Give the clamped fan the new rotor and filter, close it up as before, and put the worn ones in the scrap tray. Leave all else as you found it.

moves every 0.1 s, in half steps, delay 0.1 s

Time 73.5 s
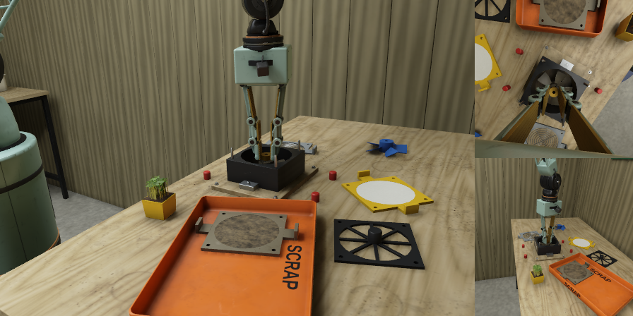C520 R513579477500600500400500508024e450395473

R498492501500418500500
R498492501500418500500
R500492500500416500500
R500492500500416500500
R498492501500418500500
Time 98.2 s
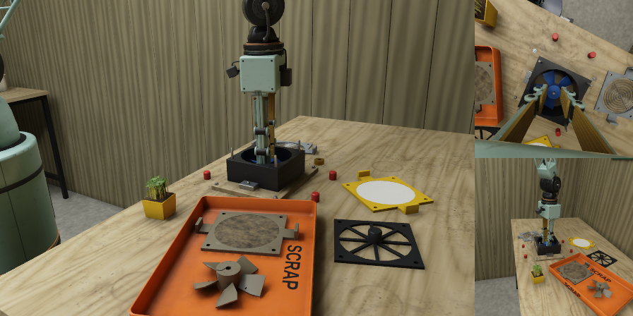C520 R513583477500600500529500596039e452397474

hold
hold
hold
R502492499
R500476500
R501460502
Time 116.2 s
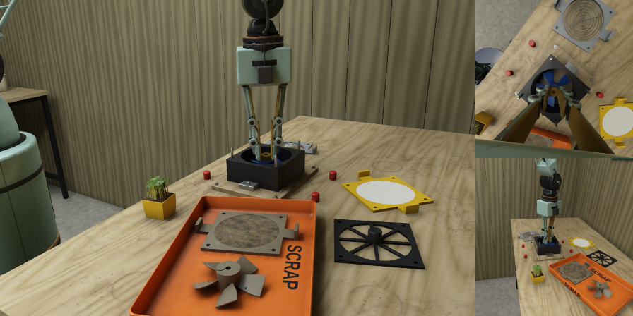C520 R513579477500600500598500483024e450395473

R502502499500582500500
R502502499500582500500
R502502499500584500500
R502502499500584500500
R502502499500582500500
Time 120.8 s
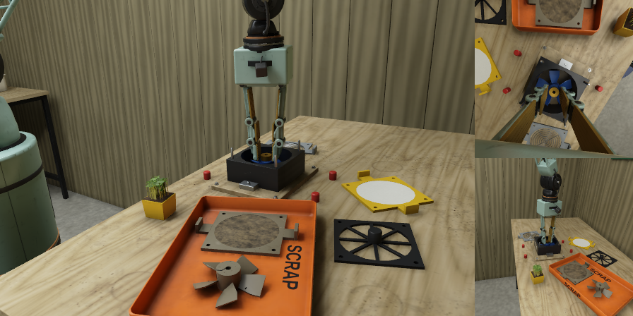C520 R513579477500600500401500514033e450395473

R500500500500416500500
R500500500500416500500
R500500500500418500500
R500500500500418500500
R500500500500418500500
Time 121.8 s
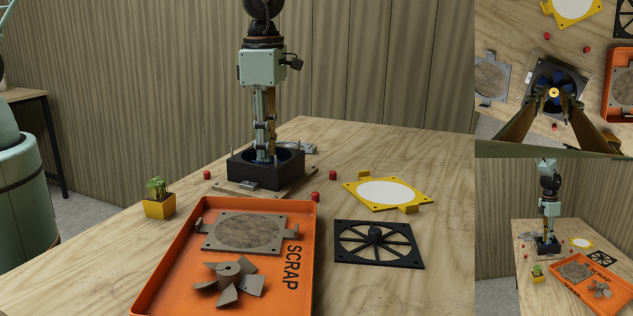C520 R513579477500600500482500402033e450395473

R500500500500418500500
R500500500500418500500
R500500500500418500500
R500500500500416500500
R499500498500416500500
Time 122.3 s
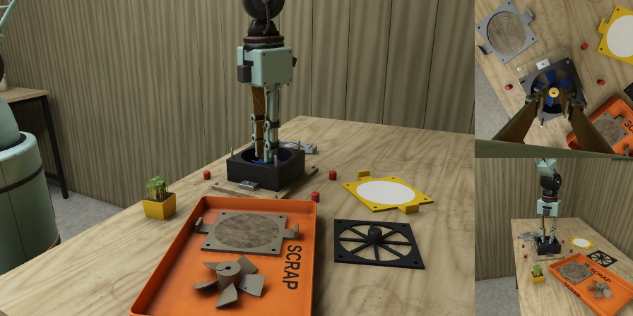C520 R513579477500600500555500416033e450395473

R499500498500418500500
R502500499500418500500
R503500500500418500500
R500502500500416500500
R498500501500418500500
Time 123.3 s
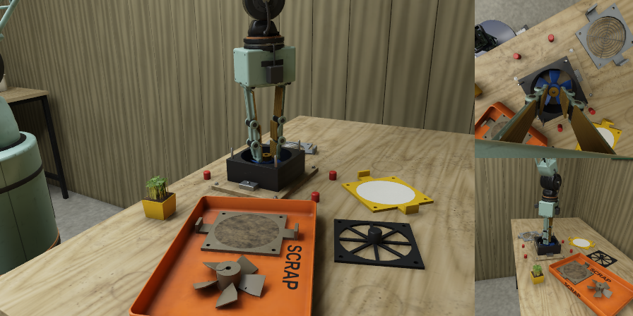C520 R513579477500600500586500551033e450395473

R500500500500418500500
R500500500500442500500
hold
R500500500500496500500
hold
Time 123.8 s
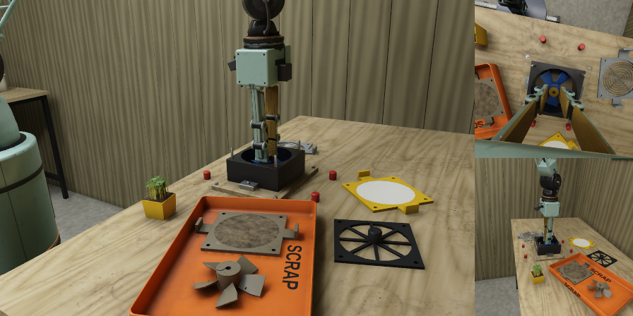C520 R513579477500600500551500586033e450395473

R500500500502500499467
hold
hold
hold
hold
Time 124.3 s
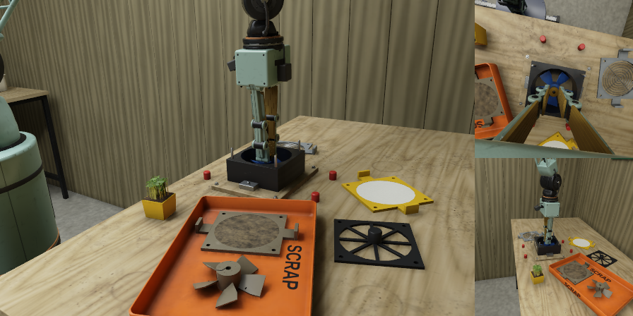C520 R513579477500600500551500586024e450395473

hold
hold
R500500500500512500500
R500500500500528500500
R500502500500550500500
R500502500500570500500
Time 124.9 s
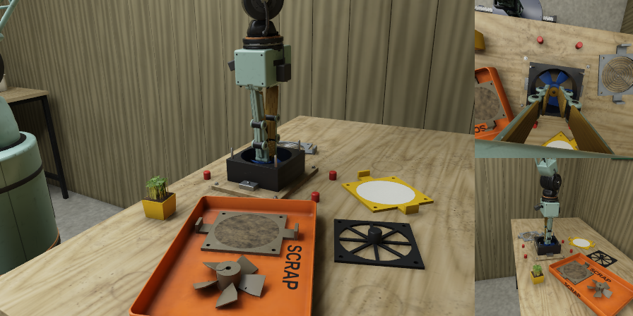C520 R513579477500600500563500578024e450395473

R500502500500580500500
R500502500500584500500
R500502500500582500500
R500502500501582502500
R500500500501584502500
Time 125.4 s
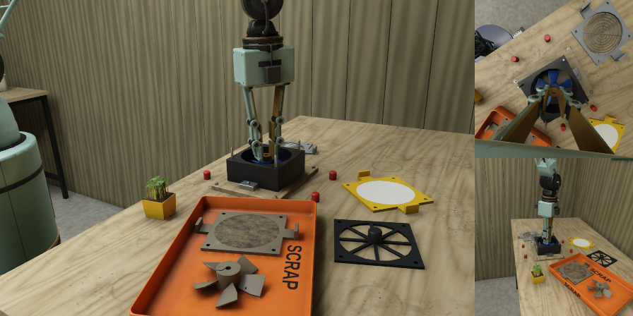C520 R513580477501600500599500516024e450395473

R500500500500584500500
R501500502500582500500
R501500502500582500500
R503500500500582500500
R503500500500584500500
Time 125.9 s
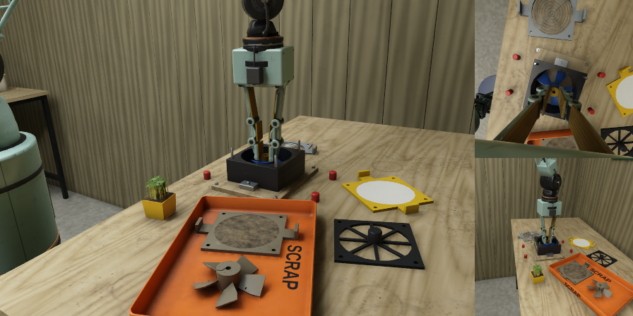C520 R513580477500600500582500443024e450395473

R503500500500584500500
R503500500502582499500
R503500500502582499500
R502500499500584500500
R503500500500584500500
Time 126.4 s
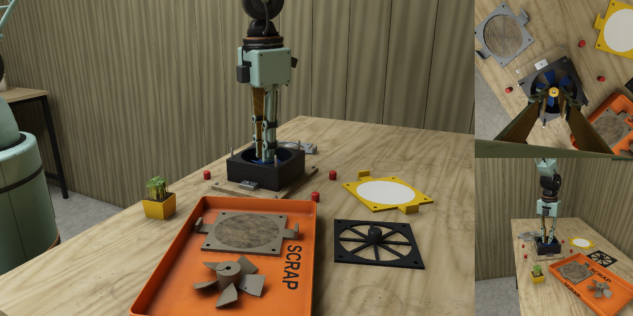C520 R513580477500600500520500402024e450395473

R502500499500582500500
R502500499499582498500
R502500499500584500500
R502500499502584499500
R502500499500584500500
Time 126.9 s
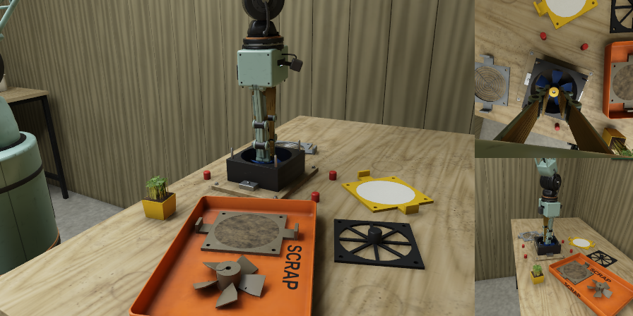C520 R513580477499600500447500415024e450395473

R502500499499582498500
R502500499499582498500
R502500499499584498500
R502500499500584500500
R502500499500584500500
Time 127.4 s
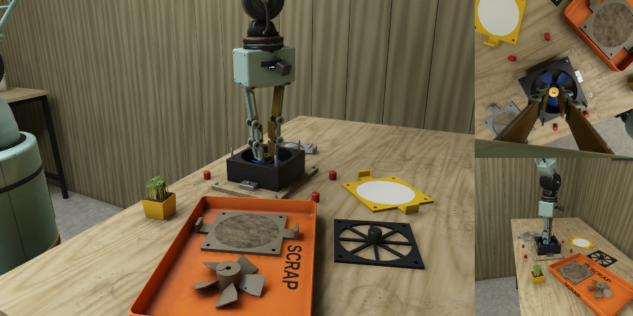C520 R513580477500600500403500476024e450395473

R500500497500584500500
R500500497500582500500
R500500497500582500500
R500500497500584500500
R500500497500584500500
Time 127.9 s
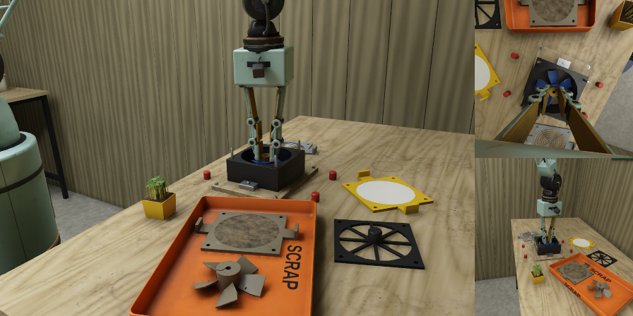C520 R513580477500600500413500549024e450395473

R500500497498582501500
R500500497498582501500
R499500498500582500500
R499500498500562500500
R499500498500530500500
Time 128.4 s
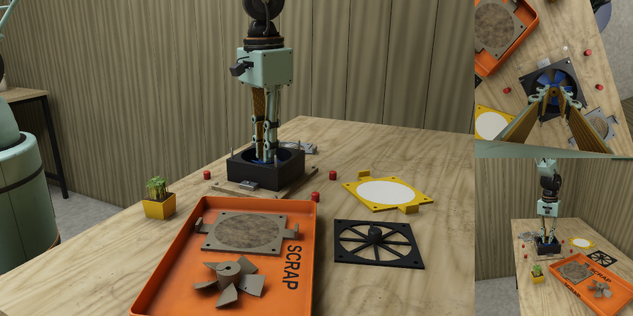C520 R513580477500600500470500595024e450395473

hold
hold
R499500498498498501510
R499500498498498501509
hold
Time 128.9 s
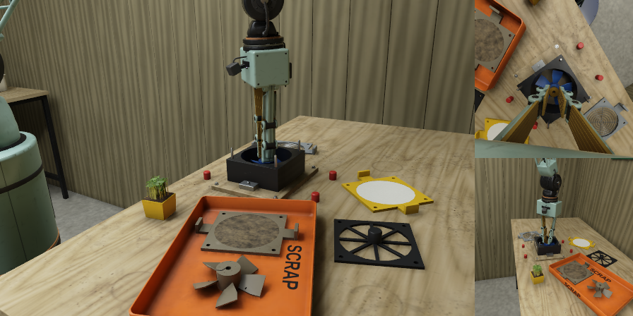C520 R513580477500600500476500597026e450395473

hold
R501498502500496500500
R501500502500482500500
R500500500500464500500
R499502498500442500500
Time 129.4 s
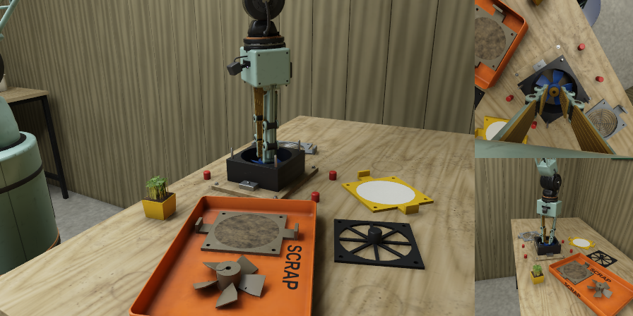C520 R513580477500600500468500595033e450395473

R500500500500424500500
R500500500500418500500
R500500500500416500500
R500500500500416500500
R500500500500416500500
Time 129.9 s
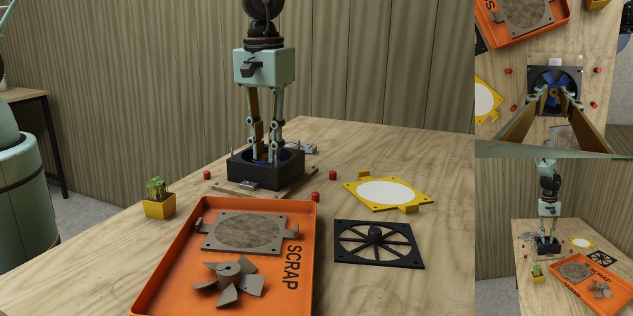C520 R513580477500600500414500552033e450395473

R500500500500416500500
R500500500500418500500
R500500500500418500500
R500500500500416500500
R500500500500416500500
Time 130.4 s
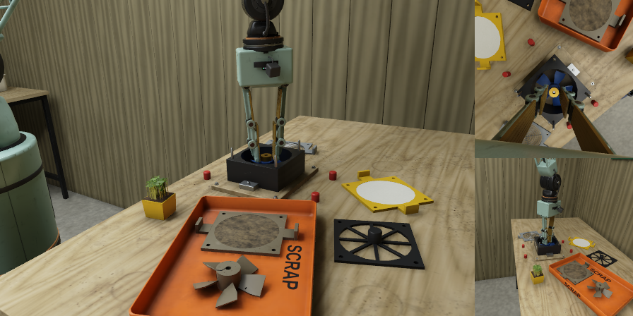C520 R513580477500600500402500478033e450395473

R500500500500418500500
R500500500500418500500
R500500500500418500500
R500500500500440500500
hold
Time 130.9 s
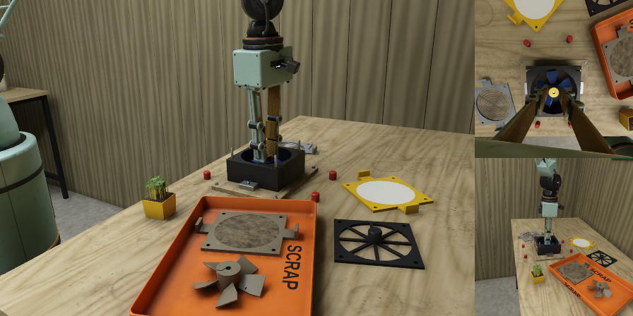C520 R513580477500600500444500417033e450395473

R500500500500496500500
hold
R502500499500500500467
hold
R500500500
hold
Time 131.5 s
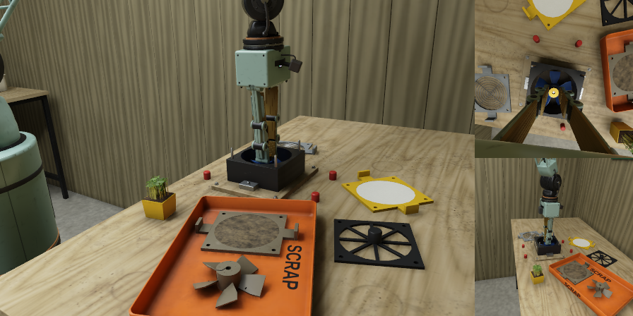C520 R513580477500600500449500414024e450395473

hold
R500500500500512500500
R500500500500528500500
R500500500500552500500
R498500501500570500500
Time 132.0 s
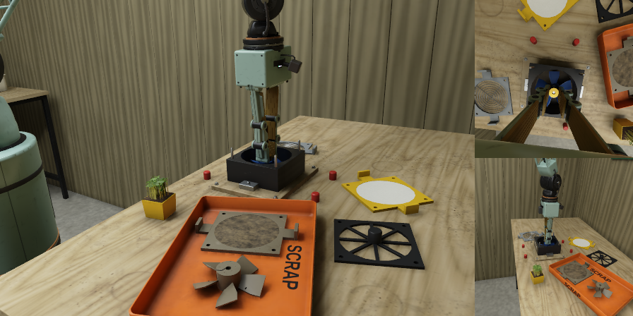C520 R513580476500600500437500422024e450395473

R500500500500580500500
R500500500501584502500
R500500500501584502500
R501500502500584500500
R501500502500584500500
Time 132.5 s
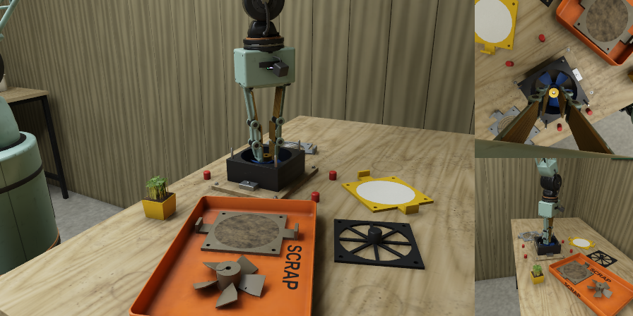C520 R513580476500600500401500486024e450395473

R501500502500584500500
R501500502500584500500
R501500502500584500500
R503500500502584499500
R503500500502584499500
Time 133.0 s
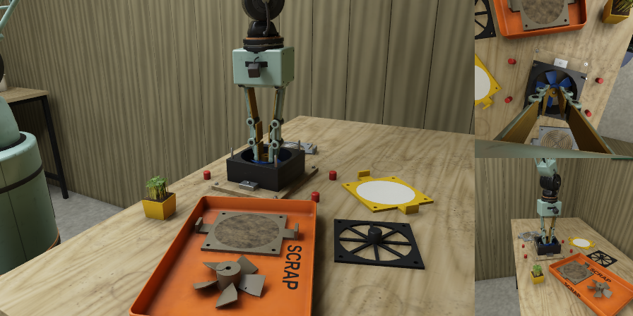C520 R513580476500600500419500559024e450395473

R503500500500584500500
R503500500500586500500
R503500500500574500500
R502500499499544498500
hold
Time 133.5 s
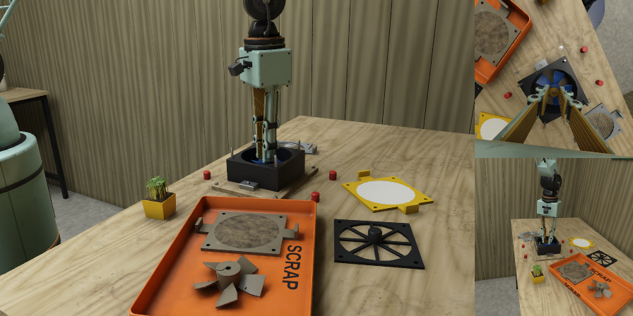C520 R513580477499600500475500597026e451395473

hold
R500500500502502499510
R500500500500502500508
R499500498500500500500
R500500500
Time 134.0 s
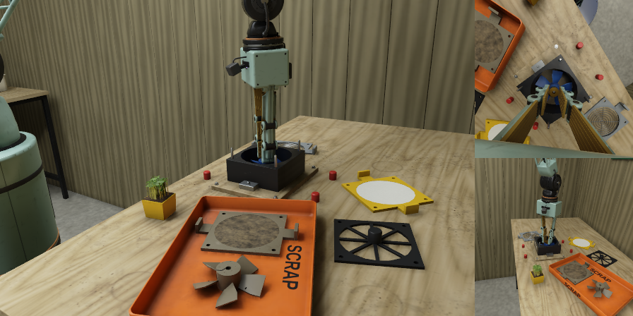C520 R513580477500600500478500598035e450395473

hold
R500486500
R501468502
R510450513500492500500
R525442529500484500485
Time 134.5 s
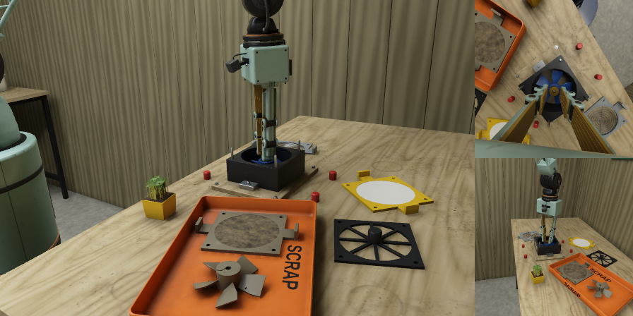C520 R513575477500600500477500597034e447392474

R539450545498472501500
R550464560500464500500
R556482568501460502500
R555490569501460502500
R556496568500460500500
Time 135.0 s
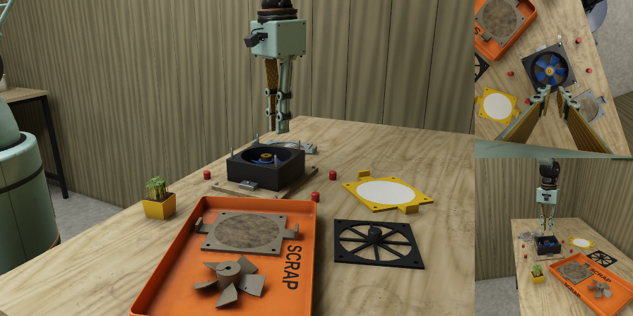C520 R525565491499600500451500587019e448394482

R556500568502460499500
R556504568503460498500
R556510568503460498500
R555518566503460498500
R555528566502460496500
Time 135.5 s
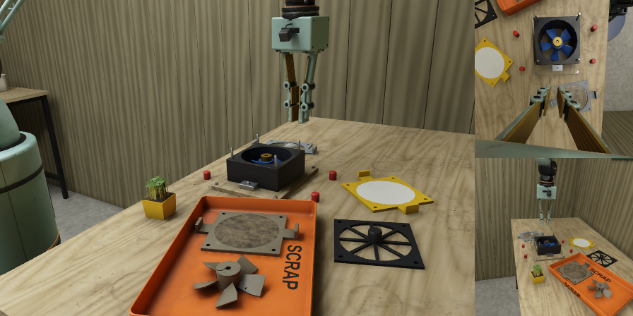C520 R539566508499600499423500563019e456403492

R550548560502464496500
R543566553503470498500
R531568534503480498500
R515556516502490496500
R504534505
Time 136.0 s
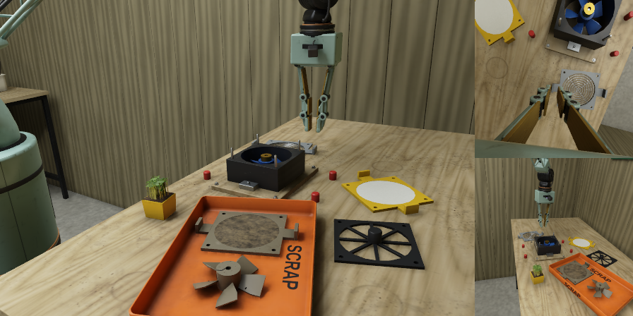C520 R550580521498600499409499541019e467416500

R499522498
R499510498
R500502500502500499500
hold
R500500500
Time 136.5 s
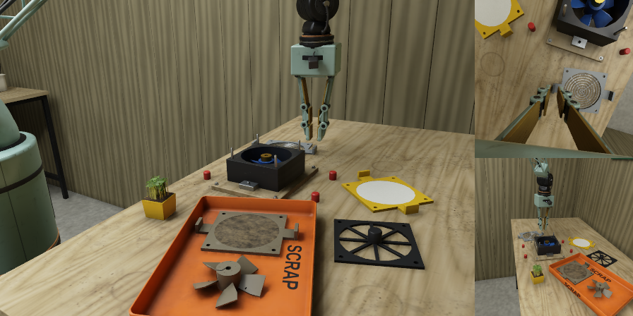C520 R550583521500600500408500540019e468417500

hold
hold
R500518500
R500534500
R502542499
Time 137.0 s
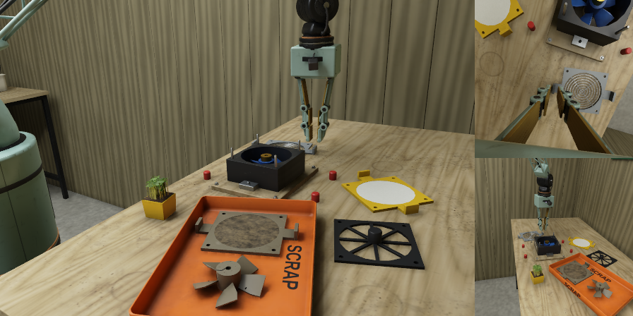C520 R550587521500600500409500540019e470419500

R500532500
R500520500
R500514500
hold
hold
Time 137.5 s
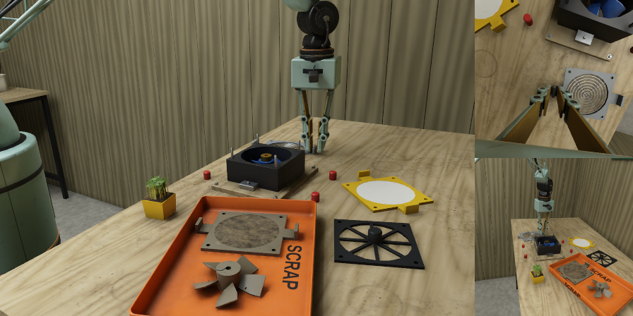C520 R550592521500600500409500540019e472422500

hold
R500500500500500500481
R500500500
hold
hold
hold
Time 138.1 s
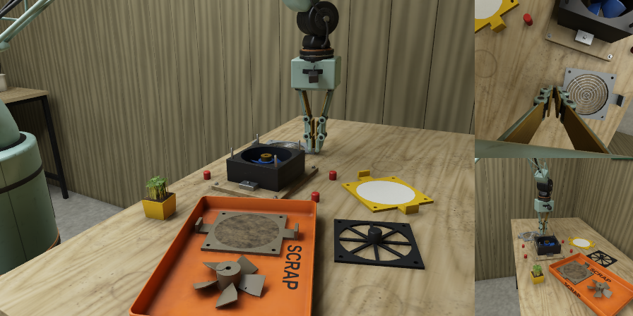C520 R550592521500600500409500540006e472422500

hold
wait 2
R500478500
R499454498
R495420496500494500500
R492404493498486501500
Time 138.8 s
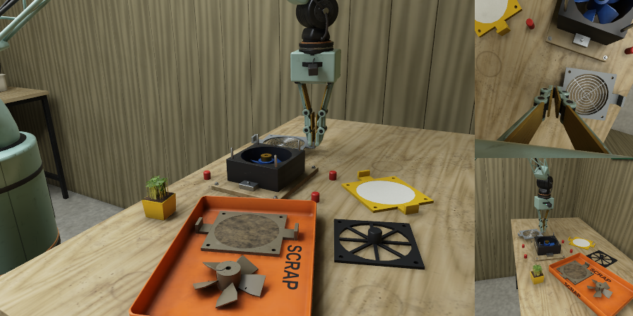C520 R550583521501600500408501539005e468416499

R482394483500472503500
R475404474500458503500
R464434462500442503500
R456464455500432503500
R455490451500426503500
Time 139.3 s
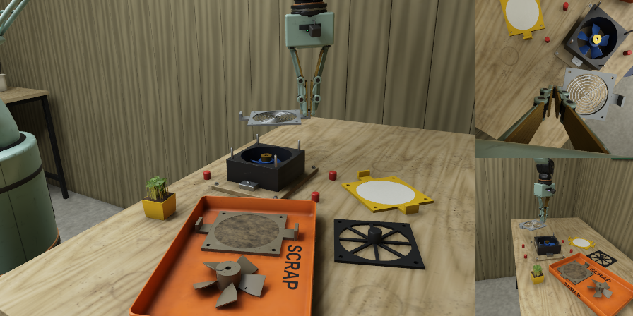C520 R543563513502600500400502497005e454401493

R454498449498424504500
R454502452497424502500
R454502452497426502500
R455504454498428501500
R459506459500434503500
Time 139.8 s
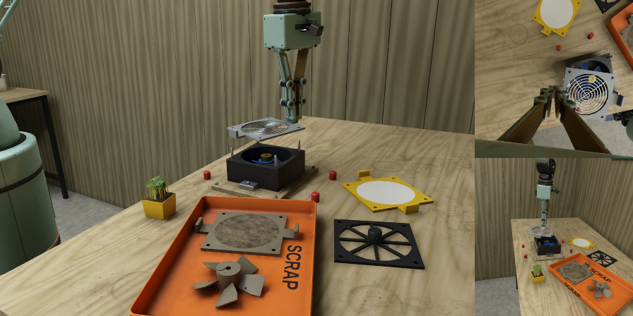C520 R530563501501600501425501434005e448394486

R469514469500450503500
R483518481498470504500
R494518492497486502500
R499512498
R500506500
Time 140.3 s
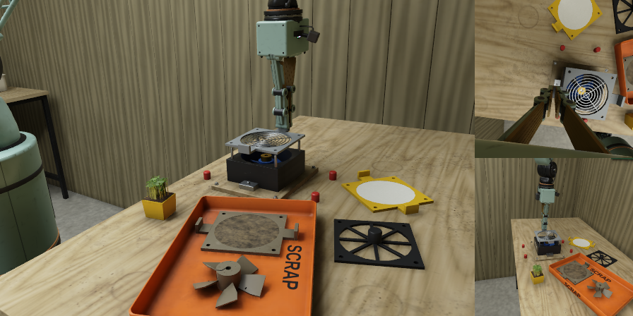C520 R526567496500600500444500417005e448394484

hold
hold
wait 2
R500506500
R498514501
R498522501
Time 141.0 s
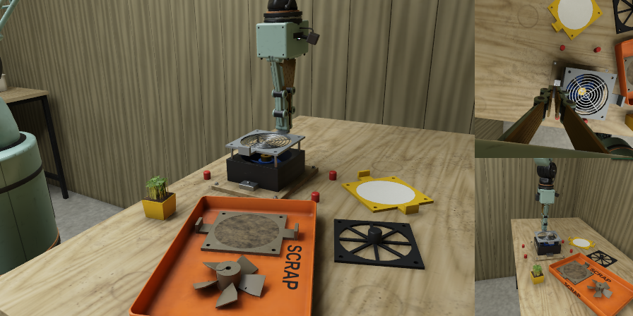C520 R526568496500600500444500417005e449395484

R500526500
R500526500
R500524500
R500516500
R500510500
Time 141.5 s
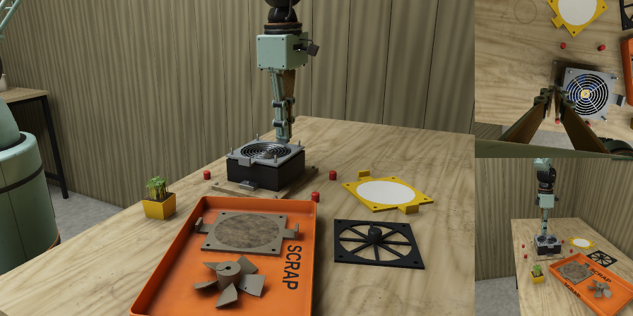C520 R526575496500600500444500417005e453398485

R500504500
hold
hold
R500500500500500500510
hold
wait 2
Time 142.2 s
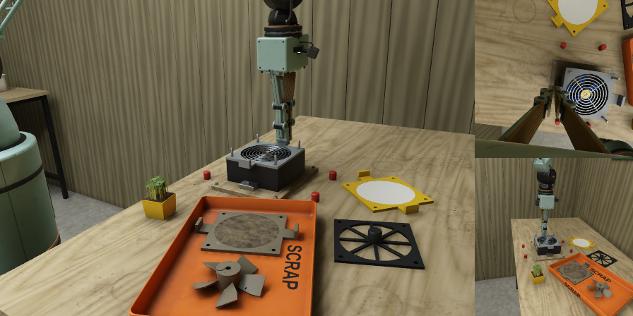C520 R526575496500600500444500417011e453398485

hold
hold
R500490500
R502474499
R514462492500492500500
R535464481500480500500
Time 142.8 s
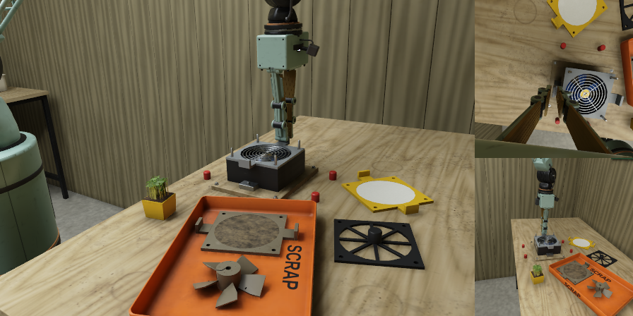C520 R526572496500600500444500417016e451396484

R558474471500472500503
R569486465500466500500
R575496463500462500500
R577502462500460500500
R577504462499460498500
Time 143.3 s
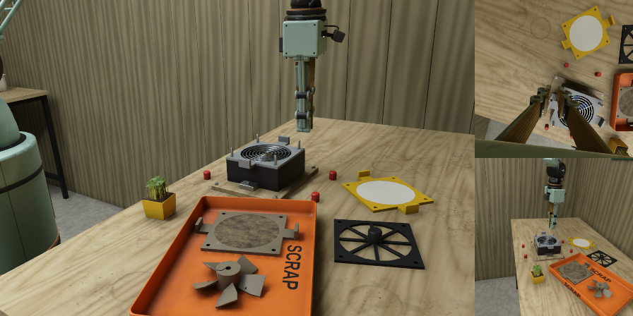C520 R542567488499600500471500404019e458402478

R577510462500460497500
R577516462500462497500
R578522461499462496500
R573534464499462496500
R567550466499466496500
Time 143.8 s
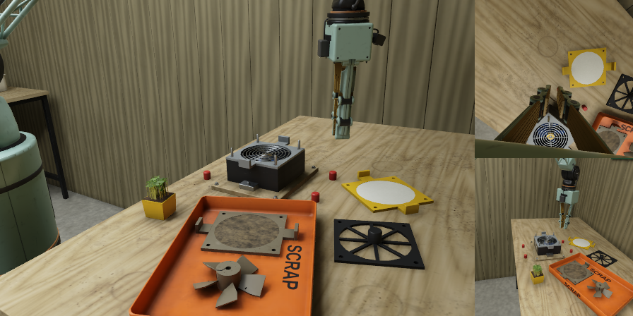C520 R562570478499600501507501400019e471416473

R551558474499474496500
R529552488499486496500
R512538496
R502524499498498497500
R499512498
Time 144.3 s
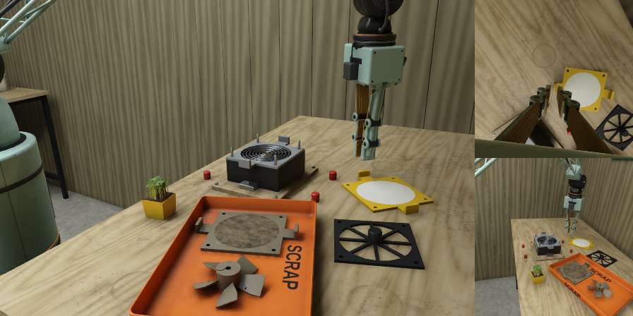C520 R572582473499600501522501403019e479426471

hold
hold
hold
R500518500
R502534499
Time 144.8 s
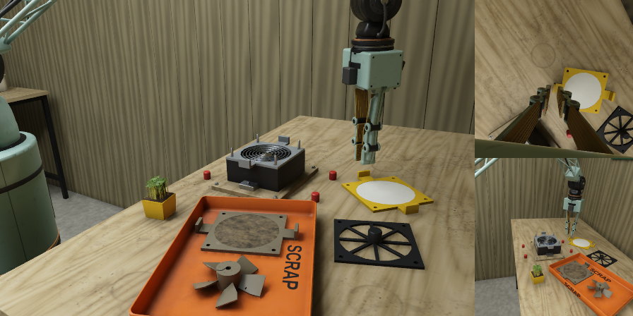C520 R571583473500600500523500403019e479426471

R502542499
R500532497
R500522500
R500512500
hold
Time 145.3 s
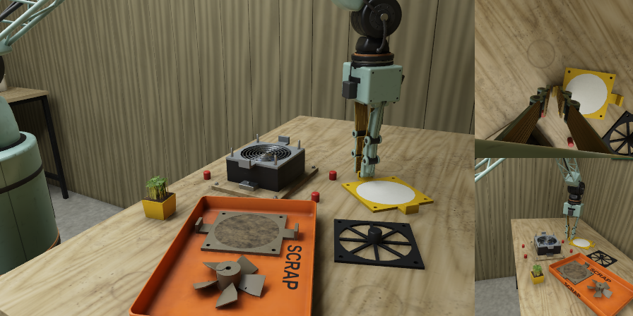C520 R572592473499600500523500403019e482430471

hold
R500500500
R500500500502500499481
hold
hold
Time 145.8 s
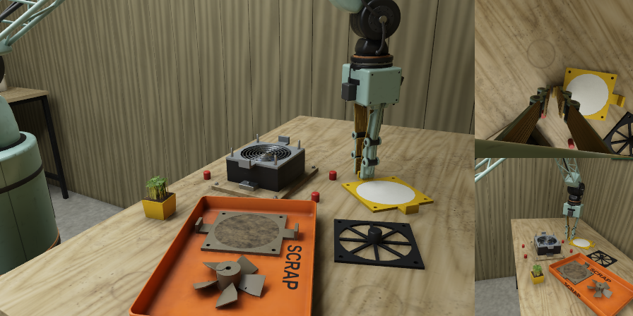C520 R571592473500600501523500403009e482430471

hold
hold
hold
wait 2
R498480501
R496458501
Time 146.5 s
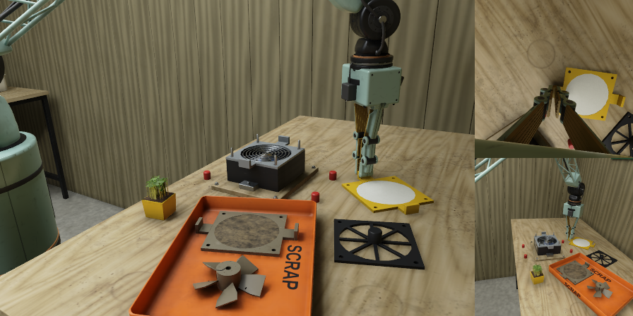C520 R571591473500600501523501403005e482429471

R482430503498496501500
R465418507498490501500
R441416512498484501500
R425426517498480501500
R412446519500476503500
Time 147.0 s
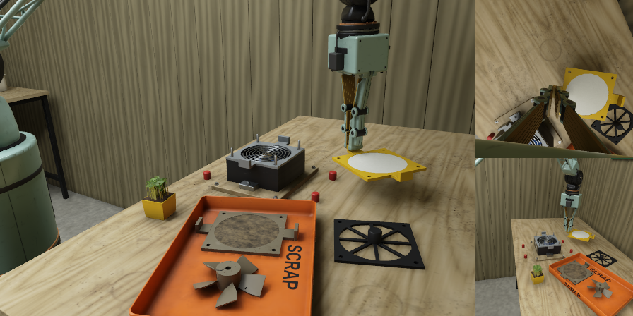C520 R560571475502600500533499406005e468411472

R404458523501474504500
R399470522499472506500
R397476523499472506500
R394484523499472506500
R394488523500472507500
